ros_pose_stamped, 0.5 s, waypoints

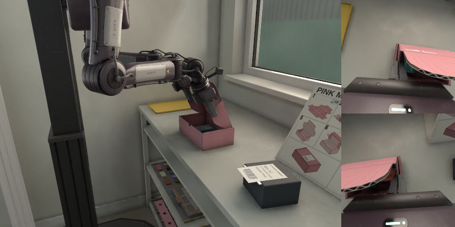R 431 -104 150, 44 0 -90, -3 -100 -2, 2. L 429 106 151, 45 1 -89, 7 -100 2, 2. Base. Camera -40 -933 477, 31 89 -32, 94 -34 -3
right_pose: {position: {x: 0.4313, y: -0.1035, z: 0.1499}, orientation: {x: -0.974, y: 0.016, z: -0.228, w: 0.005}}
right_gripper: {position: 0.0021}
left_pose: {position: {x: 0.4288, y: 0.1055, z: 0.1515}, orientation: {x: 0.973, y: 0.034, z: 0.230, w: 0.002}}
left_gripper: {position: 0.0021}
base: {forward: 0.0000, left: 0.0000, turn_left: 0.000}

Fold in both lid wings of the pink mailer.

right_pose: {position: {x: 0.4146, y: -0.1039, z: 0.1229}, orientation: {x: -0.932, y: 0.014, z: -0.362, w: 0.009}}
right_gripper: {position: 0.0012}
left_pose: {position: {x: 0.4121, y: 0.1053, z: 0.1231}, orientation: {x: 0.931, y: 0.028, z: 0.365, w: 0.006}}
left_gripper: {position: 0.0000}
base: {forward: 0.0000, left: 0.0001, turn_left: 0.000}
